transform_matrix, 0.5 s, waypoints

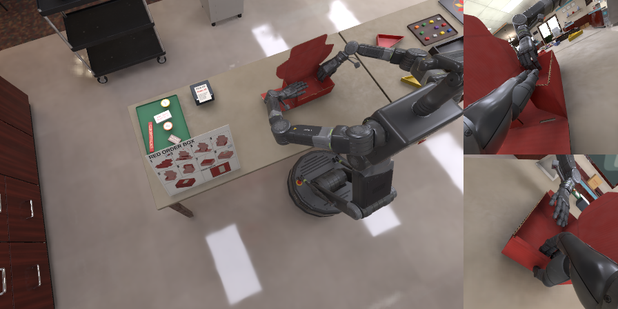R 499 -115 44, 0 3 -100, 5 100 3, 18, tips 16 34 123, 21 67 126, 4 68 125, -12 68 121, -27 64 109. L 481 107 11, -10 -45 -89, -21 88 -42, 28, tips 50 -105 74, 27 -144 96, 4 -153 102, -17 -145 98, -39 -121 87. Base. Camera -109 812 1309, 32 -14 -94, -46 -89 -3
right matrix: -0.999 0.046 0.001 0.499 0.046 0.999 0.027 -0.115 0.000 0.027 -1.000 0.044; gripper: 0.018; thumb: 0.016 0.034 0.123; index: 0.021 0.067 0.126; middle: 0.004 0.068 0.125; ring: -0.012 0.068 0.121; little: -0.027 0.064 0.109
left matrix: -0.973 -0.210 -0.100 0.481 -0.145 0.883 -0.446 0.107 0.182 -0.420 -0.889 0.011; gripper: 0.028; thumb: 0.050 -0.105 0.074; index: 0.027 -0.144 0.096; middle: 0.004 -0.153 0.102; ring: -0.017 -0.145 0.098; little: -0.039 -0.121 0.087
base: 0.000 0.000 0.000

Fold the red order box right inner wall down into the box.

right matrix: -1.000 0.003 -0.002 0.495 0.003 0.999 0.035 -0.117 0.002 0.035 -0.999 0.044; gripper: 0.002; thumb: 0.018 0.052 0.116; index: 0.021 0.055 0.122; middle: 0.004 0.061 0.123; ring: -0.012 0.067 0.121
left matrix: -0.980 -0.176 -0.097 0.480 -0.128 0.917 -0.377 0.115 0.156 -0.357 -0.921 0.040; gripper: 0.029; thumb: 0.053 -0.104 0.075; index: 0.027 -0.143 0.097; ring: -0.018 -0.145 0.097; little: -0.040 -0.124 0.084
